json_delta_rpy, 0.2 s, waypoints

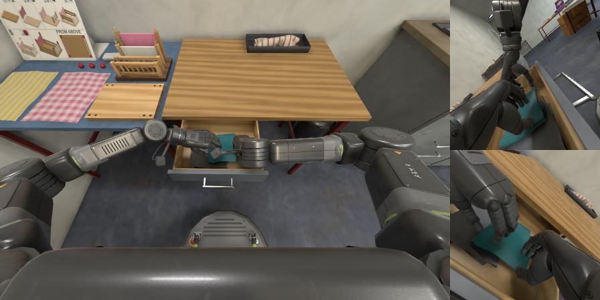R 398 -49 749, -3 4 -100, 100 7 -3, 28, tips 15 25 124, 21 68 125, 4 68 125, -13 69 122, -28 71 109. L 397 54 760, 2 -35 -93, -3 93 -36, 29, tips 15 -25 124, 20 -69 125, 4 -69 125, -13 -69 122, -27 -71 109. Base. Head 0 54. Camera 119 1 1289, 49 0 -87, 0 -100 0

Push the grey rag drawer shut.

{"right": {"position": {"x": 1.2, "y": -0.5, "z": 34.2}, "grip": 0.29, "thumb": {"thumb_x": 0.0, "thumb_y": 0.1, "thumb_z": 0.3}, "index": {"index_x": 0.0, "index_y": 0.3, "index_z": -0.1}, "middle": {"middle_x": 0.0, "middle_y": -0.1, "middle_z": 0.0}, "ring": {"ring_x": -0.1, "ring_y": -0.1, "ring_z": 0.0}, "little": {"little_x": 0.1, "little_y": 0.8, "little_z": -0.2}}, "left": {"position": {"x": -0.1, "y": 0.6, "z": 32.0}, "rotation": {"roll": 0.0, "pitch": -0.1, "yaw": 0.0}, "grip": 0.31, "thumb": {"thumb_x": 0.0, "thumb_y": -0.1, "thumb_z": 0.0}, "index": {"index_x": 0.3, "index_y": -0.4, "index_z": 0.9}, "middle": {"middle_x": -0.1, "middle_y": -0.5, "middle_z": -0.1}, "ring": {"ring_x": -0.1, "ring_y": -0.1, "ring_z": 0.0}, "little": {"little_x": 0.0, "little_y": -0.2, "little_z": 0.0}}, "base": {"forward": 0.5, "left": 0.0, "turn_left": 0.0}, "head": {"pan": 0.9, "tilt": -0.1}}
